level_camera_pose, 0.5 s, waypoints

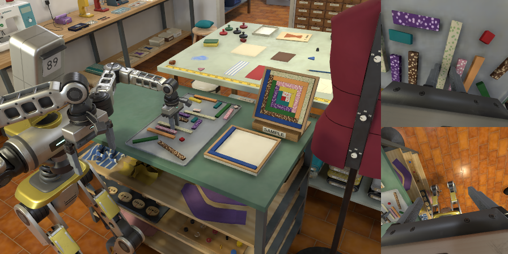R -300 558 709, 0 100 0, -57 0 -82, 110. L -148 904 1358, 0 100 0, -55 0 -84, 26. Base. Camera 927, -4 56 83, 100 8 0
R425640427500600500443500418110 L463726590500600500445500416026 B500500500

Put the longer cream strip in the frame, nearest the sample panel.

L463726590500600500445500416000
